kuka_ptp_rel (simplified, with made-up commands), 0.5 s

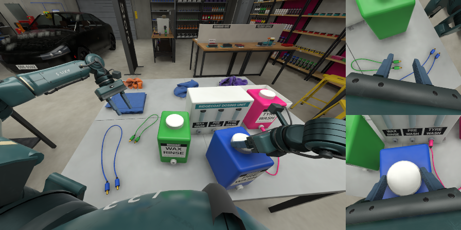R joints 111 58 -119 131 -113 46 45, 431 -142 231, 44 36 -82, 61 -79 -2, 79. L joints 88 73 -87 86 -59 93 -92, 425 365 255, -16 -50 -85, -95 30 0, 47. Torso joints 472. Base. Head 18 42. Camera 109 28 586, 71 23 -67, 31 -95 0

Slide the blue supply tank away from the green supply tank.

R: PTP_REL {A1 0.79, A2 9.43, A3 -0.71, A4 -3.95, A5 6.66, A6 -0.44, A7 -13.93}
R: GRIP(68.9)
L: PTP_REL {A1 -8.20, A2 -14.20, A3 -2.99, A4 -15.95, A5 -7.64, A6 5.58, A7 -32.96}
L: GRIP(43.3)
